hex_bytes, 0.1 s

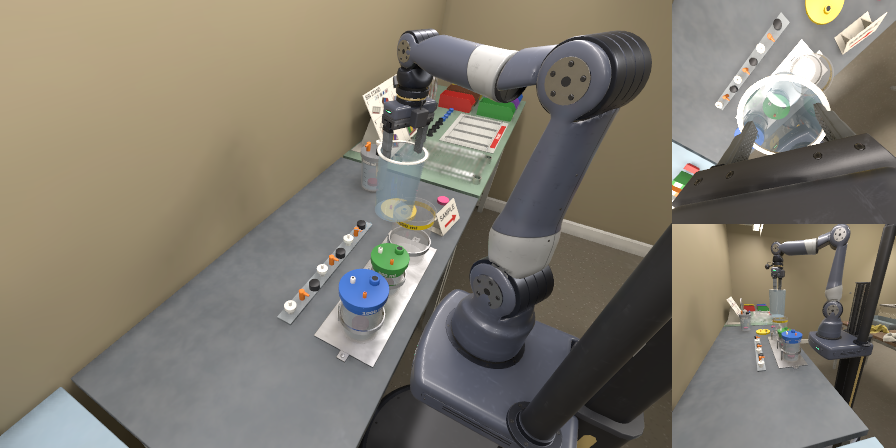R 165 397 765, -1 100 0, 87 1 49, 84. Base. Camera 1636, 1 63 78, 100 -2 0

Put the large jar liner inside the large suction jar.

80793F7F9800800800383800800800
